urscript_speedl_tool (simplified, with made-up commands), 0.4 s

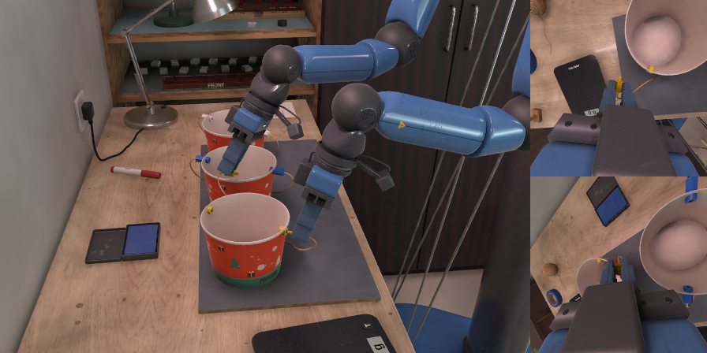R -77 512 931, -48 86 -19, 24 34 91, 14. L 59 523 731, -34 94 -9, 25 18 95, 14. Base. Camera 1506, 0 50 87, 100 1 0

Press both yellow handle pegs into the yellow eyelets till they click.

right: speedl(in_tool([0.035, -0.098, 0.107, 0.00, 0.10, 0.43]), a=5)
right: rq_move(254)
left: speedl(in_tool([0.010, 0.004, 0.030, -0.02, -0.04, 0.43]), a=5)
left: rq_move(254)
set_base([0.000, 0.000, 0.000])
